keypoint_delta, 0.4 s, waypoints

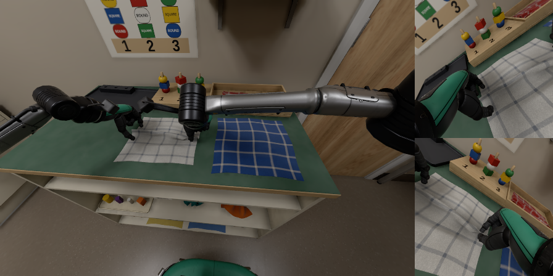R -60 339 325, -12 99 0, 10 2 100, 0, tips 17 40 123, 18 55 125, 7 45 62, -10 43 56, -22 41 51. L -266 339 364, 12 99 4, -17 6 -98, 31, tips 15 -15 124, 15 -78 125, 6 -43 74, -10 -40 66, -21 -39 60. Base. Head 6 31. Camera 356, -2 73 69, 100 3 0

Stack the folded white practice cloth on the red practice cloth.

R500501501500499499500499499t501519491i503478489m500500500r500500500l501500501 L501504506502499505500499496t500500500i500500500m500500500l500500500
